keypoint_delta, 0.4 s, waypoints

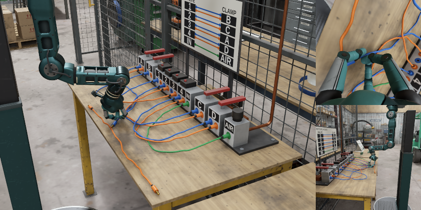R -188 760 1458, 11 85 52, 85 -35 40, 10, tips 0 -15 153, -10 -6 134, -12 7 152. Base. Camera 1605, -1 44 90, 100 2 0

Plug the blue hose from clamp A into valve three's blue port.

R485485521547499487545504463t500500500i500501500m500501500 B500500500
